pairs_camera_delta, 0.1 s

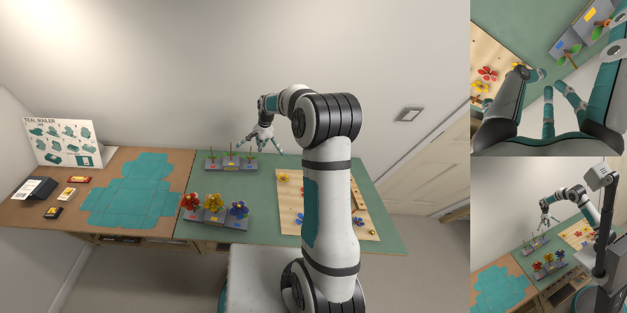R 131 -51 907, -1 64 77, 24 -74 63, 22, tips 0 -19 147, 113 -37 129, 11 16 146, -11 16 147, -112 -37 130. Base. Camera 894, 0 -64 -76

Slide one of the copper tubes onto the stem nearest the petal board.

position x=+52 y=+21 z=+1 rotation rx=-0.1 ry=+3.6 rz=+4.2 grip=+1 thumb thumb_x=+0 thumb_y=+0 thumb_z=+0 index index_x=+0 index_y=-1 index_z=+0 middle middle_x=+0 middle_y=+0 middle_z=+0 ring ring_x=+0 ring_y=+0 ring_z=+0 little little_x=+0 little_y=+0 little_z=+0
